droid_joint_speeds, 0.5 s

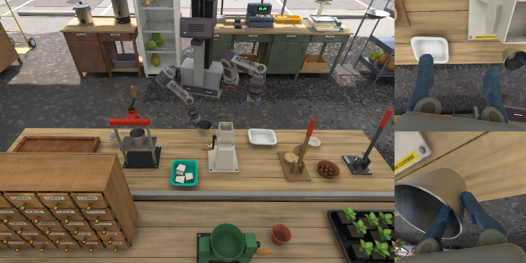R joints 117 -5 53 120 29 0 23, 242 35 121, -3 27 -96, 10 -96 -27, 2. L joints 154 -10 -68 99 -72 -60 4, 309 384 409, 0 0 -100, 0 -100 0, 72. Torso joints 548. Base. Camera 1444 372 1247, -70 -20 -69, -28 96 1

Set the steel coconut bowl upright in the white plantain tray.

[0.00, -0.01, 0.01, -0.01, 0.00, 0.00, 0.01, 1.00, 0.00, 0.01, -0.01, -0.01, 0.00, 0.00, -0.01, 0.00, 0.000, 0.002, 0.051, 0.063]
